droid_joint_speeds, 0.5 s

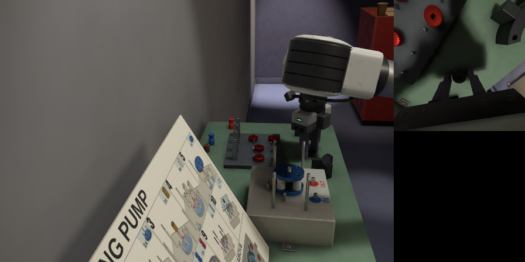R joints -20 104 100 124 83 74 -64, 545 -258 866, 0 0 -100, -60 -80 0, 40. Torso joints 623. Base. Camera 645 715 1348, 19 -90 -40, -98 -18 -5

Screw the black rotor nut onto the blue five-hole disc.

[0.00, 0.00, 0.00, 0.00, 0.00, 0.00, 0.00, 1.00, 0.000, 0.000, 0.000, 0.000]
